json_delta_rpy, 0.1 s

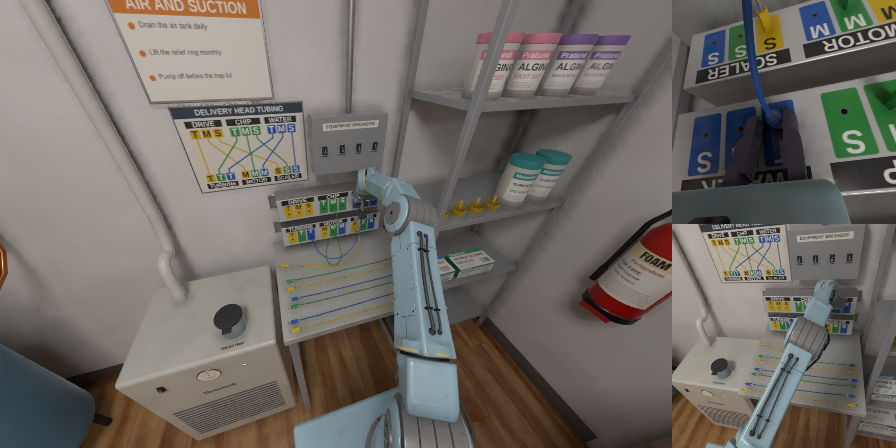R 821 -173 212, 53 1 -85, 0 100 1, 23. Camera 24 160 735, 77 -23 -59, -29 -96 0

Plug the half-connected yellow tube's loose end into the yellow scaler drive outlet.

{"arm": {"position": {"x": -5.6, "y": 2.8, "z": 10.2}}}
